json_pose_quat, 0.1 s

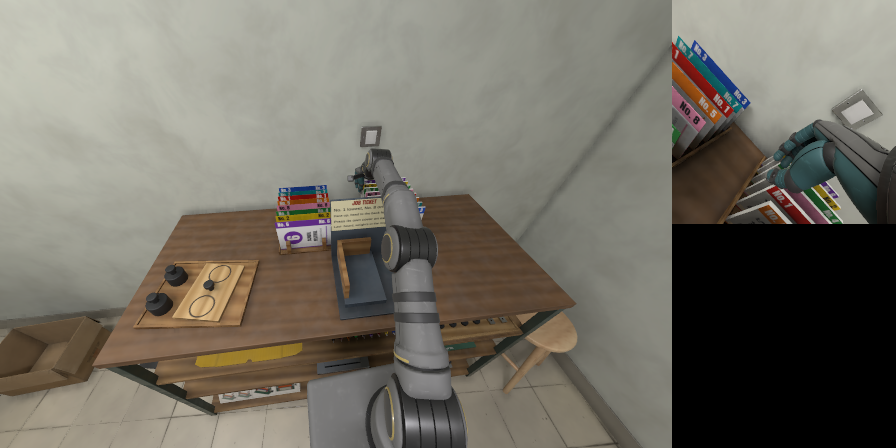R 722 -65 227, 13 0 -99, 99 0 13, 13, tips 13 27 105, 18 52 105, 3 52 106. Base. Camera 23 144 695, 73 -13 -67, -17 -99 0
{"arm": {"position": [0.722, -0.065, 0.227], "rotation": [0.046, 0.705, 0.706, 0.047], "gripper": 0.013, "thumb": [0.013, 0.027, 0.105], "index": [0.018, 0.052, 0.105], "middle": [0.003, 0.052, 0.106]}, "base": [0.000, 0.000, 0.000]}

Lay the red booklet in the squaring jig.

{"arm": {"gripper": 0.012, "index": [0.018, 0.052, 0.106]}, "base": [0.013, -0.052, -0.018]}
